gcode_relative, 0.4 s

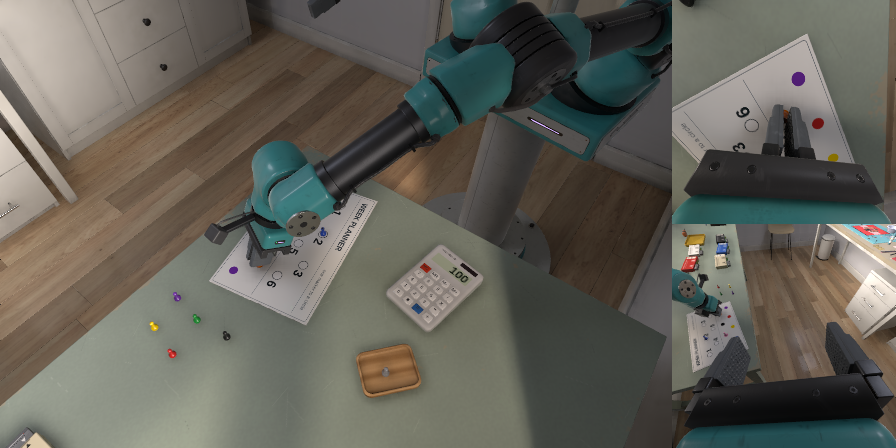R 501 -287 296, 93 -13 -34, -6 -98 20, 94. L 842 -34 27, 36 -10 -93, -28 -96 0, 7. Camera 1040 419 710, -40 -47 -79, -73 68 -4

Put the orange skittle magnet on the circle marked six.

T1 G91 G1 X0.0 Y-0.1 Z0.0
T2 G91 G1 X0.0 Y0.7 Z8.0 A0.0 B0.0 C0.0 S7.2
